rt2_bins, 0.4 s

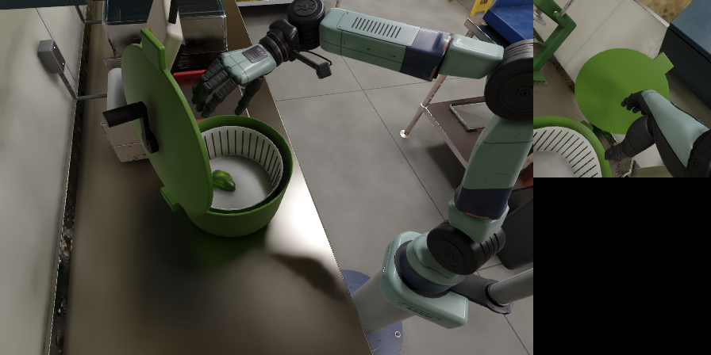R 602 50 333, 35 44 -83, 31 78 55, 88, tips 15 -5 124, 21 98 125, 4 99 125, -13 99 122, -27 97 106. Camera 371 454 776, 17 -54 -82, -92 -39 7

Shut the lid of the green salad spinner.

0 126 132 192 176 116 108 19 128 128 128 128 128 128 128 128 128 128 128 128 128 128 128
